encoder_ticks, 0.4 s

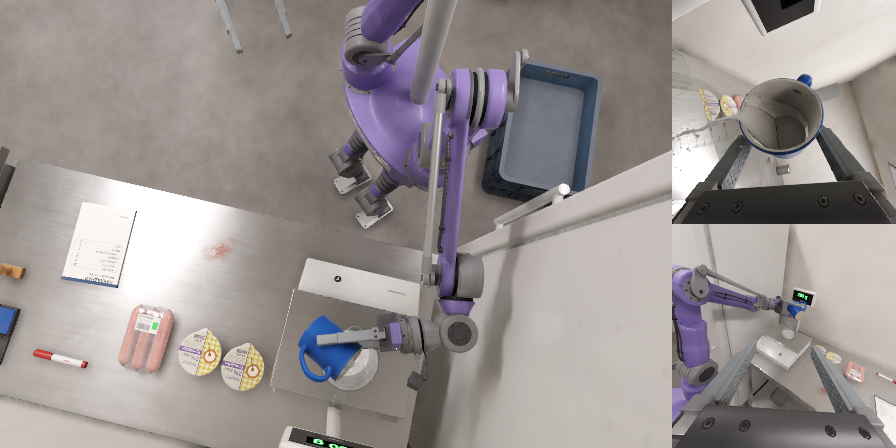R joints 35 -25 71 76 111 77, 262 -97 457, 20 95 -24, 98 -19 3, 80. L joints 54 4 109 91 80 163, 450 417 319, 89 -44 -7, -4 -25 97, 77. Torso joints 311. Camera 399 363 1141, -10 -15 -98, -85 53 0
2447,1766,2859,2916,3316,2921,80,2664,2099,3291,3087,2962,3905,77,311

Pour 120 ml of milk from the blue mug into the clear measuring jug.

2447,1765,2859,2916,3316,2921,80,2653,2065,3226,2981,2931,3823,67,311
